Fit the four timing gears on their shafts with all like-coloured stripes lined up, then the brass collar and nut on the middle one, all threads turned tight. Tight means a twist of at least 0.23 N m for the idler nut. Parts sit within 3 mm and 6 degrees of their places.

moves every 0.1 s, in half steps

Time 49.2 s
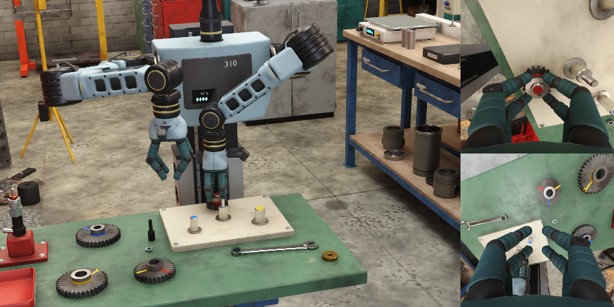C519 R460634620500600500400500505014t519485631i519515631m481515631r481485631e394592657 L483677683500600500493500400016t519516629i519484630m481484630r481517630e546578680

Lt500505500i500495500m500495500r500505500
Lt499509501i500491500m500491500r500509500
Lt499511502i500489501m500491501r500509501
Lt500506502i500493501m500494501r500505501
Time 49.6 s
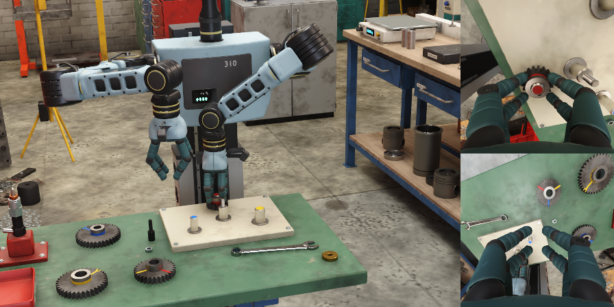C519 R460634620500600500400500505014t519485631i519515631m481515631r481485631e394592657 L483677683500600500493500400032t519525630i519476630m481476630r481525631e546578680

Lt500502501i500497501
hold
hold
R495518493500496500500t500494500i500506500m500506500r500494500 L504480500
R488540481500490500500t500488500i500512500m500512500r500488500 L508458498
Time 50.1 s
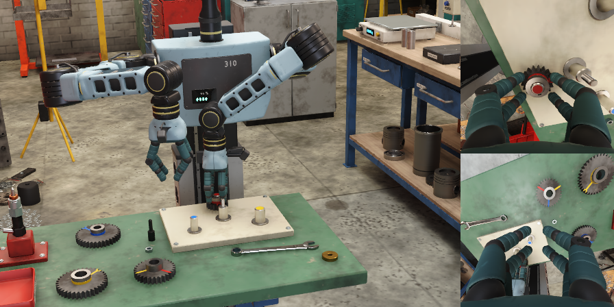C519 R460636620500600500400500504020t519482631i519518631m481518631r481482631e394592657 L484676683500600500493500400038t519527631i519473631m481474631r481527631e546578680

R478568466500478500500t500489500 L519432488
R470590457498468499500i500508500e492528502 L531414474
R464610447498456499500 L554408455
R460624442498450499500 L574410437
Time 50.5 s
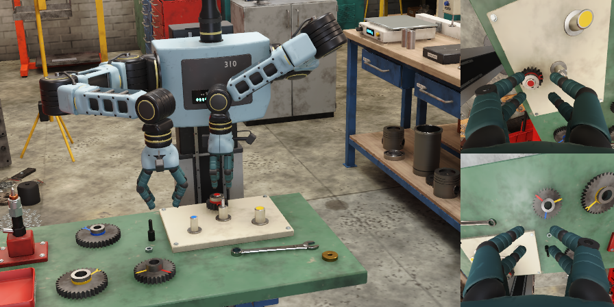C519 R455651612501600501401501485038t519473631i519527631m481527631r481473631e393597657 L489662678499600500493500400038t519527631i519473631m481474631r481527631e555572684

R462622446498452499500 L592422422
R467612453497460501500 L603434414
R475592467497472501500 L609444409
R483570481 L613452406
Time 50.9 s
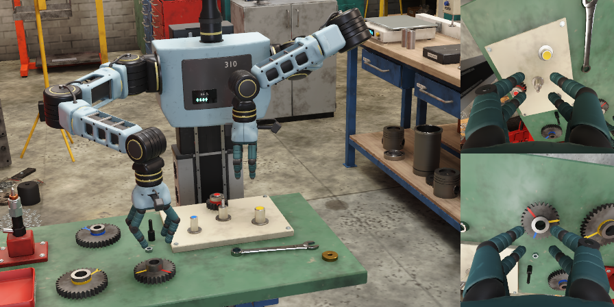C519 R450669604500600501407501464039t519473631i519527631m481527631r481473631e394604657 L505651663499600500493500400038t519527631i519473631m481474631r481527631e571570691

R491542492 L616456405
L617458404e547508527
L617458404
L616458405
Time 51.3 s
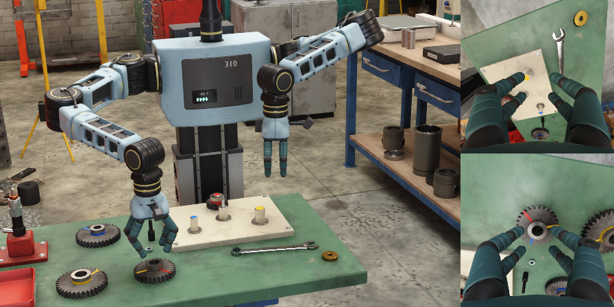C519 R449673603500600500407500463039t519473631i519527631m481527631r481473631e395606657 L524644647499600501493500400038t519527631i519473631m481474631r481527631e580572696

L614460404
L613460406
L605462411
L595466421
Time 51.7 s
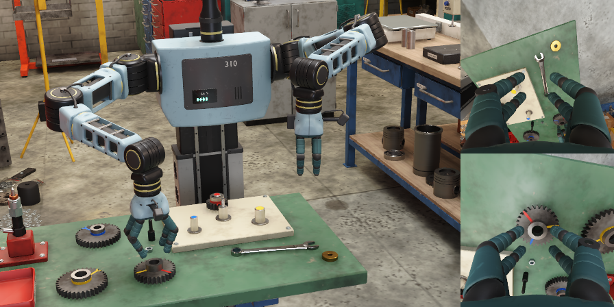C519 R449673603500600500407500463039t519473631i519527631m481527631r481473631e395606657 L542638631499600501493501400038t519527631i519473631m481474631r481527631e582574696

L577472436
L561478452
L538486471
hold
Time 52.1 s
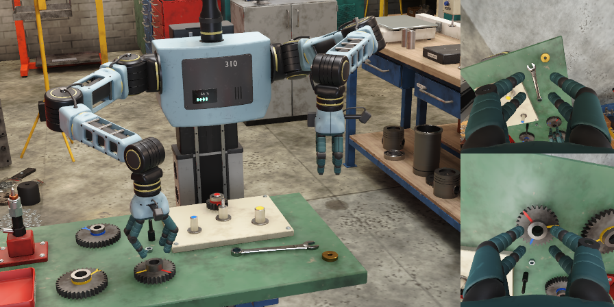C519 R449673603500600500407500463039t519473631i519527631m481527631r481473631e395606657 L551635623499600501493501400038t519527631i519473631m481474631r481527631e581576694

hold
hold
hold
R502514501
R501528498
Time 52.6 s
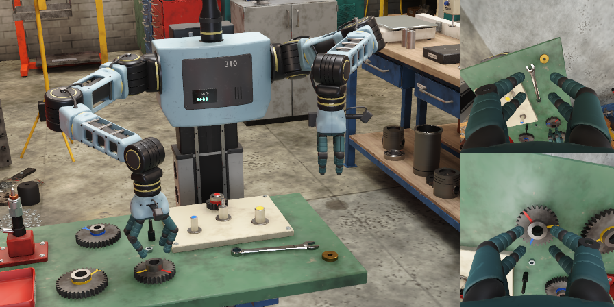C519 R449673603500600500407500463039t519473631i519527631m481527631r481473631e395606657 L551634623500600500493500400038t519527631i519473631m481474631r481527631e581576694

R501540498
R500542500
R501540503
R501532503
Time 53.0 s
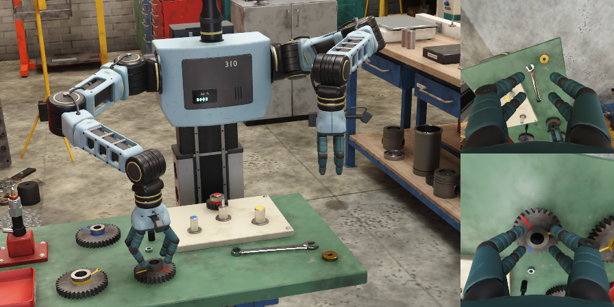C519 R449680603500600500407500463039t519473631i519527631m481527631r481473631e396609656 L551634623500600500493500400038t519527631i519473631m481474631r481527631e581576694

R501520503
hold
hold
Rt500506500i500494500m500494500r500506500
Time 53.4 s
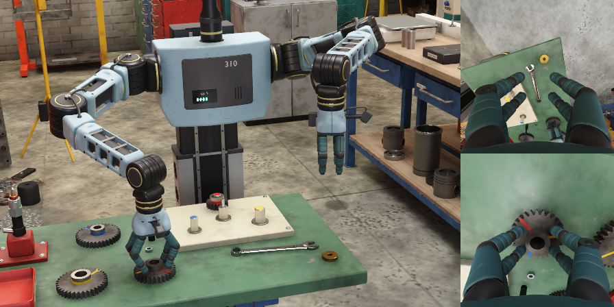C519 R449683603500600500407500463039t519473631i519527631m481527631r481473631e397610656 L551634623500600500493500400038t519527631i519473631m481474631r481527631e581576694

Rt500503500i500497500m500497500r500503500
Rt500508498i500488497m500487497r500513497
Rt500515495i500477492m500477492r500523492
Rt500520492i500471487m500470487r500529487
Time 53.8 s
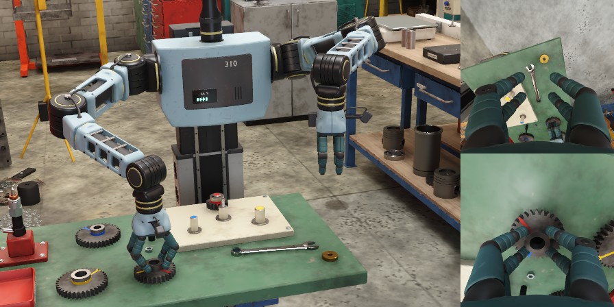C519 R449683603500600500407500463020t519482629i519518629m481518629r481482630e397610656 L551634623500600500493500400038t519527631i519473631m481474631r481527631e581576694

Rt500513496i500480492m500479492r500521491 L501498503
Rt500511496i500479491m500479491r500523490
Rt499512496i500478490m500478490r500524489
hold
Rt499512495r500524488
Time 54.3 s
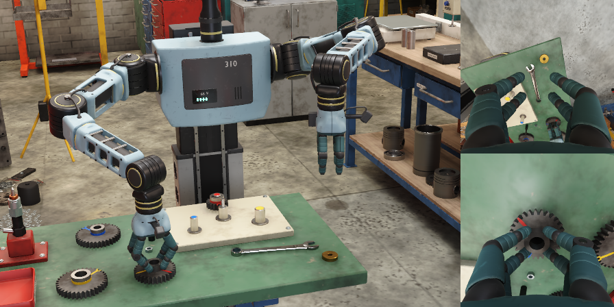C519 R449683603500600500407500463016t519484629i519516629m481516629r481483630e397610656 L551634623500600500493500400038t519527631i519473631m481474631r481527631e581576694

hold
R501488505
R504472509
R513450521500488500500
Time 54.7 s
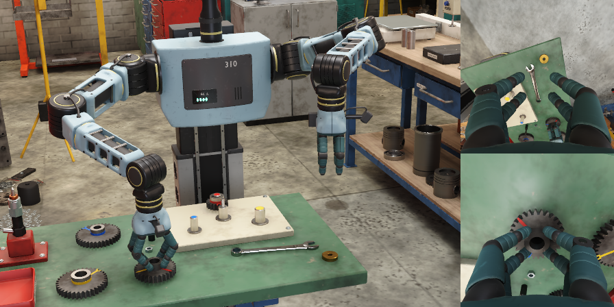C519 R449682603500600500407500463016t519484629i519516629m481516629r481483629e396609656 L551634622500600500493500400038t519527631i519473631m481474631r481527631e581576694

R524432542500468500500
R538422566500442500500
R550428585500418500500
R558440594500400500500
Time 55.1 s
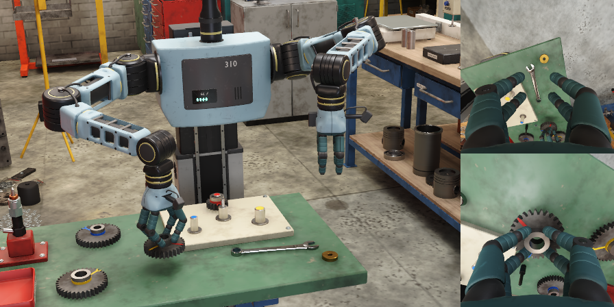C519 R456671613500600500425500434016t519484629i519516629m481516629r481483629e393605657 L551634623500600500493500400038t519527631i519473631m481474631r481527631e581576694

R559454597500390500500
R558462594501386498500e507484495
R555468592503386499500e514488492
R553472591503386499500e523488488
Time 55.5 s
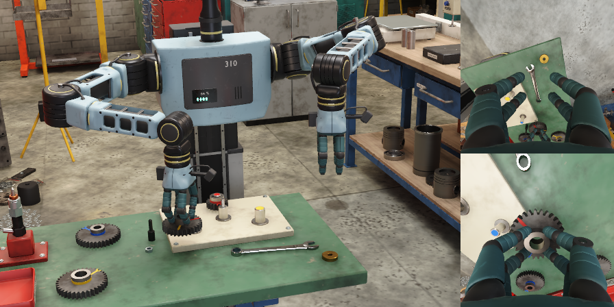C519 R465666628500600500479500402016t519484629i519516629m481516629r481483629e394603657 L551634622500600500493500400038t519527631i519473631m481474631r481527631e581576694

R551476590502386501500e524488486
R552474589500386500500 Le495498497
R554474590501386498500
R557474593501386498500
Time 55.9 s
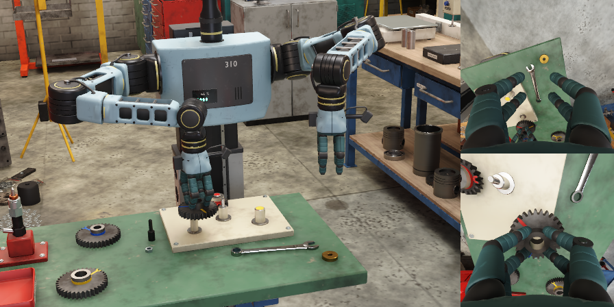C519 R473663641500600500535500406016t519484629i519516629m481516629r481483629e398601655 L551634622500600500493500400038t519527631i519473631m481474631r481527631e580576694

R559476602503386499500
R561480603502396501500
R558486599502410501500
R548496584500434500500
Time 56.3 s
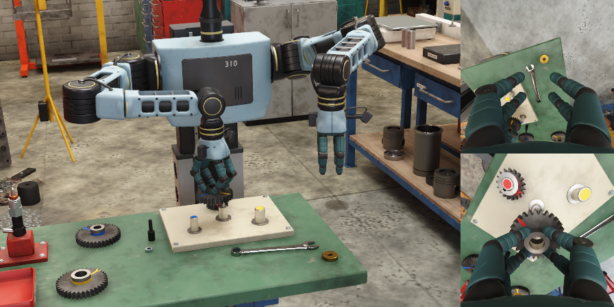C519 R483660657499600500583501444016t519484629i519516629m481516629r481483629e407600651 L551634623500600500493500400038t519527631i519473631m481474631r481527631e580575694

R535506562501460498500
R521510540501480498500
hold
hold
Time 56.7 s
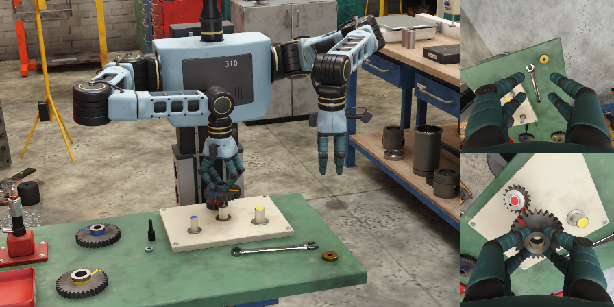C519 R488662665500600500592500460016t519484629i519516629m481516629r481483629e413601650 L551634623500600500493500400038t519527631i519473631m481474631r481527631e580575694

R500496504
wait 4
R497494501
hold
hold
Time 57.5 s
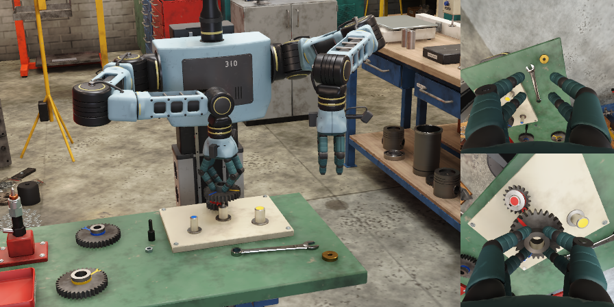C519 R488662665500600501592500460016t519484629i519516629m481516629r481483629e413601650 L551634623500600500493500400038t519527631i519473631m481474631r481527631e580575694

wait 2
R499496502
R499500502
R499504502500502500500
R499506502
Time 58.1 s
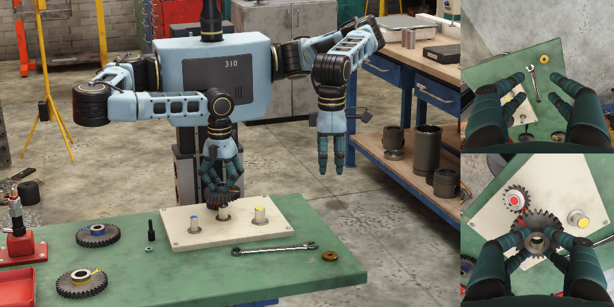C519 R488663665500600500591500460016t519484629i519516629m481516629r481483629e413602650 L551634623500600500493500400038t519527631i519473631m481474631r481527631e580575694

R499506502
R499508502
R501508503
R501510503
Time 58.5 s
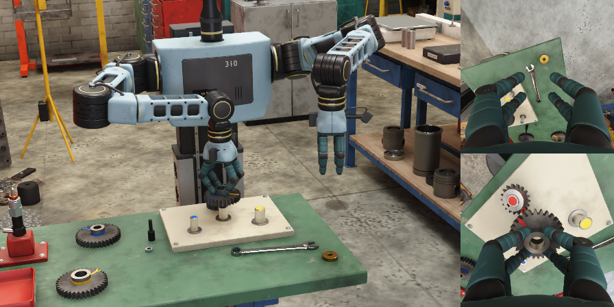C519 R488665665500600501591500459016t519484629i519516629m481516629r481483629e413603650 L551634623500600500493500400038t519527631i519473631m481474631r481527631e580575694

R499508502
R498508503
R498508503
R498508503
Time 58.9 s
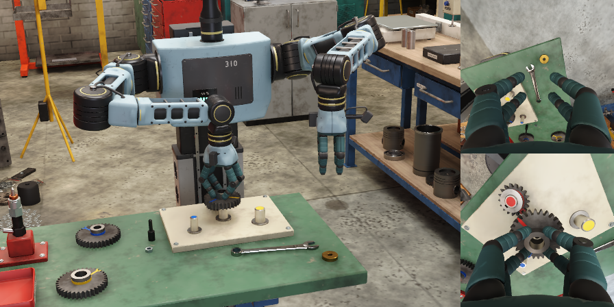C519 R488667665500600501591500459016t519484629i519516629m481516629r481483629e413604650 L551634623500600500493500400038t519527631i519473631m481474631r481527631e580575694

R499508502
R499508502
R499508502
R501508503
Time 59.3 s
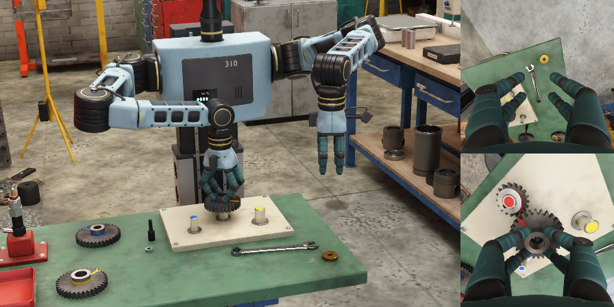C519 R488670665500600501591500459016t519484629i519516629m481516629r481483629e413605650 L551634623500600500493500400038t519527631i519473631m481474631r481527631e580575694

R501508503
R499508502
R498510503
R498508503
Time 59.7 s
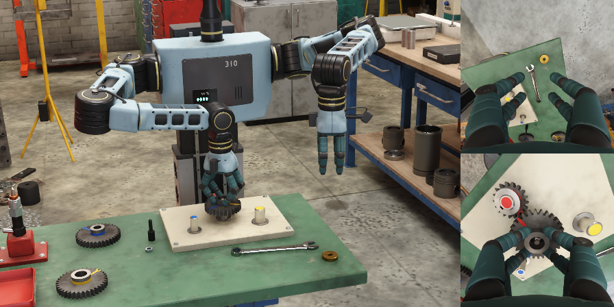C519 R488672665500600501591500459016t519484629i519516629m481516629r481483629e414606650 L551634623500600500493500400038t519527631i519473631m481474631r481527631e580575694

R498508503
R499508502
R499510502
R499510502
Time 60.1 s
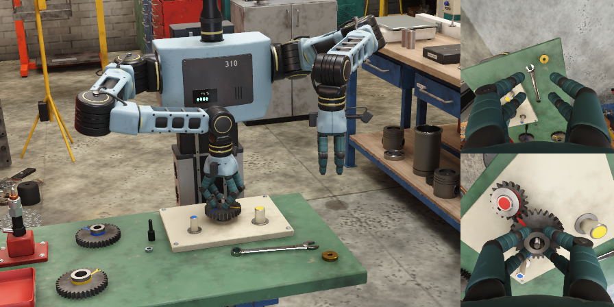C519 R488674665500600501591500459016t519484629i519516629m481516629r481483629e414607650 L551634623500600500493500400038t519527631i519473631m481474631r481527631e580575694

R499508502
R499508502
R499508502
R499508502
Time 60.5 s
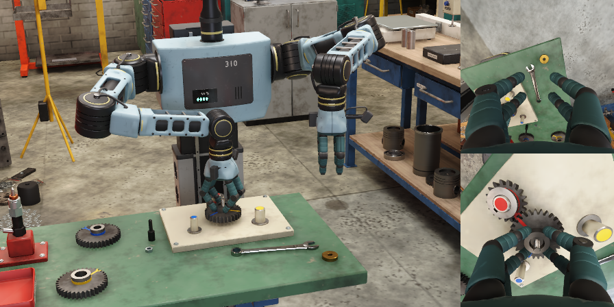C519 R488677665500600501591500459016t519484629i519516629m481516629r481483629e414608650 L551634623500600500493500400038t519527631i519473631m481474631r481527631e580575694

R499504502
hold
hold
R499502502t500509497i500483493m500483493r500518493
Rt500503499i500494498m500494498r500506498
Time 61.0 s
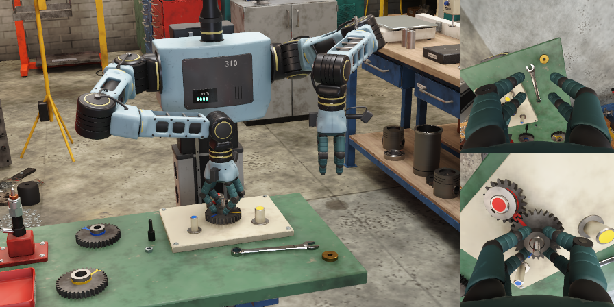C519 R488678665500600500591500459016t519484629i519516629m481516629r481483629e414609650 L551634623500600500493500400038t519527631i519473631m481474631r481527631e580575694

Rt500499500i500501500m500501500r500499500
Rt500497500i500503500m500503500r500497500
Rt500495500i500505500m500505500r500495500
Rt499491501i500509501m500509501r500492501
R498500503t499490501i500509501m500511501r500491501
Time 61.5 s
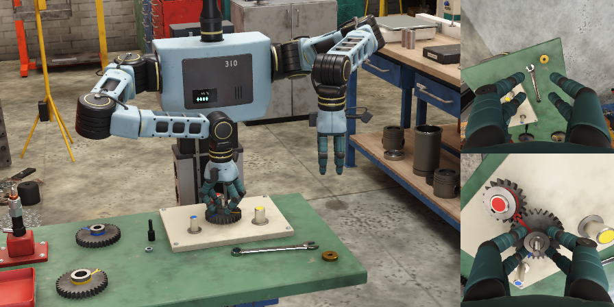C519 R488678665500600500591500459027t519478629i519521630m481520629r481479630e414609650 L551634623500600500493500400038t519527631i519473631m481474631r481527631e580575694

Rt499494502i500508502m500512502r500490502
Rt500498501i500506501m500510502r500492501
Ri500505501m500508501r500493501
Rm500506501
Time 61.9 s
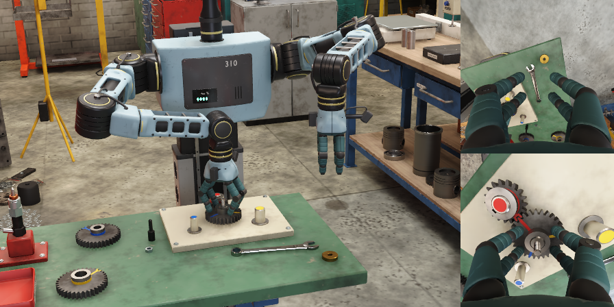C519 R488678665500600500591500459041t519472631i519529631m481530631r481469631e414609650 L551634623500600500493500400038t519527631i519473631m481474631r481527631e580575694

hold
Rm500503501r500499501
Rm500502501
Rm500501501r500501501
R498492499t500502500i500496500m500496500r500505500
R498470499t500501500i500499500m500499500r500502500
R495450485500504500500t500506499i500491498m500490498r500509498
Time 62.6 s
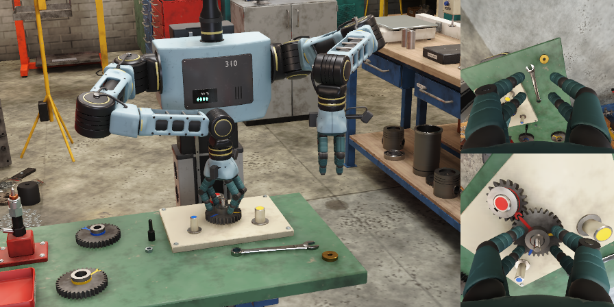C519 R488675665500600500591500459039t519473631i519529631m481529631r481471632e414608650 L551634622500600500493500400038t519527631i519473631m481474631r481527631e580575694

R487436462500512500500t500513496i500481494m500480494r500519494
R459444448500524500500t500501500i500498500m500497500r500502500
R413466447500536500500t500496501r500497501
R374486459500544500500
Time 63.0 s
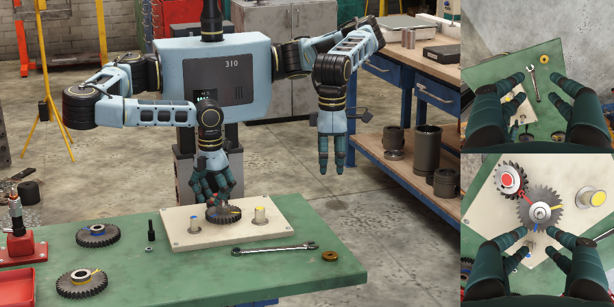C519 R479667657500600501584500446030t519476631i519523630m481523630r481477631e406604652 L552634623499600500493500400038t519527631i519473631m481474631r481527631e580575694

R349496469500552500500
R340500481499556502500
R338502488499560502500
R339502494501562503500m500501500
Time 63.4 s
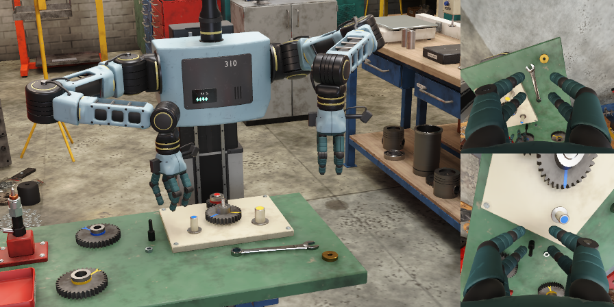C519 R456667653501600500567499425034t519475631i519525631m481525631r481475631e381603666 L551634623500600500493500400038t519527631i519473631m481474631r481527631e580575694

R339502494501562503500
R341504495501558503500
R341506495501554503500
R349512497501546503500
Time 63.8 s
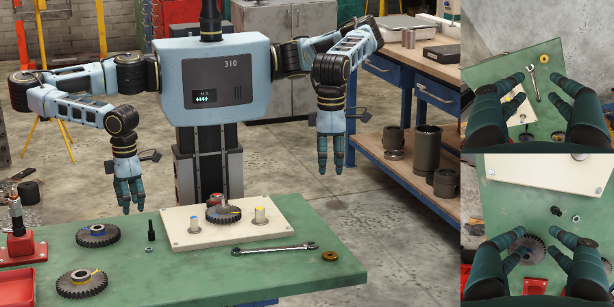C519 R427668652501600501535500406035t519475631i519525631m481525631r481475631e364602689 L551634623500600500493500400038t519527631i519473631m481474631r481527631e580575694

R365516497501538503500
R393522497501528503500
R424528499e490500552
R453526501499508502500e497502529
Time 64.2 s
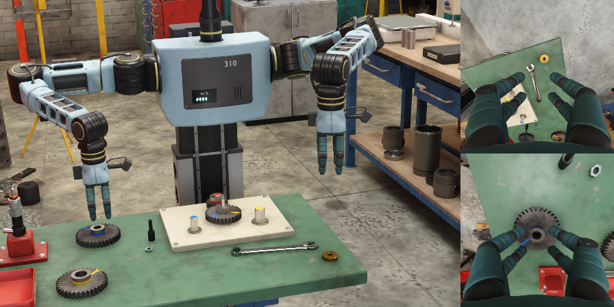C519 R411671651501600501521501402035t519475631i519525631m481526631r481475631e359601705 L551634623500600500493500400038t519527631i519473631m481474631r481527631e580576694

R477518500e499504513
R492508502499502502500e501502503
hold
hold
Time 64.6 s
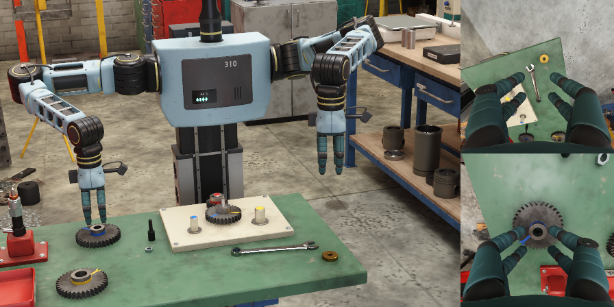C519 R407674651500600501519500402035t519475631i519525631m481526631r481475631e358601707 L551634623500600500493500400038t519527631i519473631m481474631r481527631e580576694

hold
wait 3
R503498502
hold
hold
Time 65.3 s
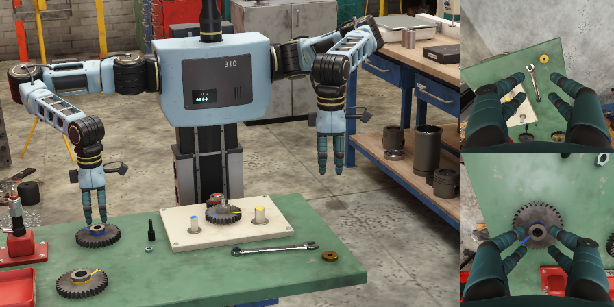C519 R408674651500600501519500402035t519475631i519525631m481526631r481475631e358601707 L551634623500600500493500400038t519527631i519473631m481474631r481527631e580576694

R502498501
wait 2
R502512501
R502526501
R502536501
